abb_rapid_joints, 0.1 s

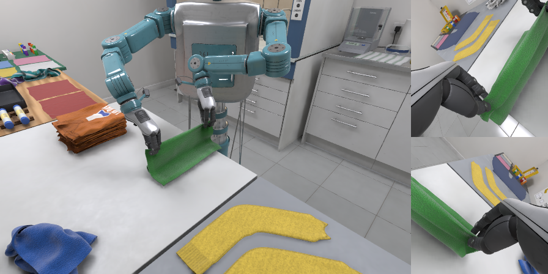R joints 80 26 -83 60 95 -49 -30, 620 -118 917, 0 0 -100, 56 83 0, 5, tips 17 34 125, 21 56 126, 5 52 125. L joints 82 8 -99 106 46 -110 131, 423 22 918, 0 0 -100, -83 -56 0, 3, tips 14 -32 125, 22 -51 126, 3 -50 126. Torso joints 332. Base. Camera 1200 170 1364, -83 -16 -54, -19 98 0
T_ROB_R: MoveAbsJ [79.9,25.8,-83.3,60.1,95.3,-48.7,-29.5], vmax, fine, tool0;
T_ROB_R: g_MoveTo 4.7;
T_ROB_R: Set_thumb [16.8,34.3,124.8];
T_ROB_R: Set_index [21.3,55.6,126.1];
T_ROB_R: Set_middle [4.6,52.4,124.7];
T_ROB_L: MoveAbsJ [81.7,7.5,-98.9,105.8,46.1,-109.6,131.3], vmax, fine, tool0;
T_ROB_L: g_MoveTo 3.3;
T_ROB_L: Set_thumb [14.4,-32.5,125.2];
T_ROB_L: Set_index [21.8,-51.2,125.6];
T_ROB_L: Set_middle [3.1,-50.3,126.0];
Set_torso [332.0];
Set_base [0.0,0.0,0.0];

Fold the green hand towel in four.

T_ROB_R: MoveAbsJ [78.0,28.8,-83.3,63.1,94.7,-47.3,-29.8], vmax, fine, tool0;
T_ROB_R: g_MoveTo 0.3;
T_ROB_R: Set_thumb [16.2,46.2,121.2];
T_ROB_R: Set_index [20.4,46.0,122.5];
T_ROB_R: Set_middle [4.7,49.7,123.4];
T_ROB_L: MoveAbsJ [79.6,4.6,-100.1,103.7,44.7,-109.8,132.9], vmax, fine, tool0;
T_ROB_L: g_MoveTo 0.2;
T_ROB_L: Set_thumb [16.0,-48.1,120.3];
T_ROB_L: Set_index [20.4,-42.1,121.8];
T_ROB_L: Set_middle [4.0,-44.3,123.0];
